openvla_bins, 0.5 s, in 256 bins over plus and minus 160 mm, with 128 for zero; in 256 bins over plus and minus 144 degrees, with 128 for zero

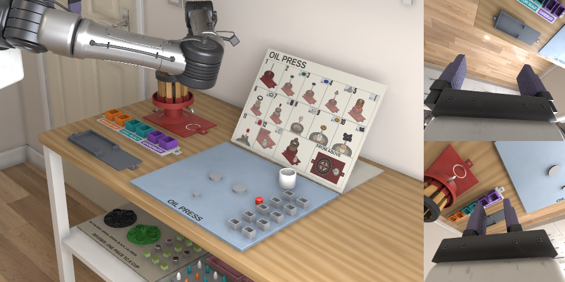R -35 -190 1786, 0 90 44, 37 41 -84, 33. L -423 -361 1771, -1 90 44, 83 25 -50, 94. Base. Camera 837, 1 -90 -44

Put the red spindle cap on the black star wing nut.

164 197 71 128 132 130 89 128 128 128 128 128 128 255 128 128 128
